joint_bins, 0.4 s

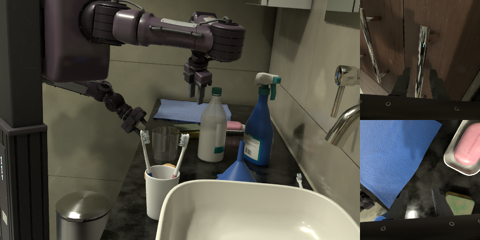R joints 84 52 -81 116 -76 -8 -23, 473 -129 259, 23 24 -94, -5 -96 -26, 42. L joints -4 38 -21 92 -42 0 -63, 459 127 35, 43 -71 -56, 43 -38 82, 34. Torso joints 729. Base. Camera -473 -1199 604, 61 74 -29, 78 -62 7

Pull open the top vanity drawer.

128 128 128 128 128 128 128 98 129 128 128 127 127 128 128 0 128 128 128 128
